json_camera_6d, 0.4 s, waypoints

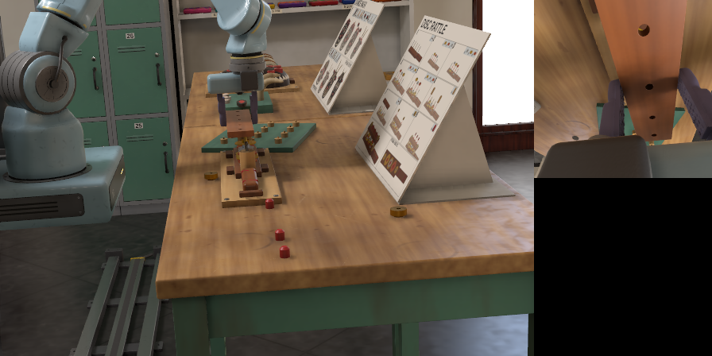R -30 -116 1704, 6 97 25, -100 8 -4, 47. Base. Camera 405, -6 -97 -25
{"arm": {"position": [-0.030, -0.116, 1.704], "rotation": [0.061, 0.243, -0.968, -0.996, 0.076, -0.044], "gripper": 0.047}, "base": [0.000, 0.000, 0.000]}

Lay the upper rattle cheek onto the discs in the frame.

{"arm": {"position": [-0.020, -0.113, 1.698], "rotation": [0.061, 0.241, -0.968, -0.996, 0.077, -0.044], "gripper": 0.038}, "base": [0.000, -0.001, 0.000]}
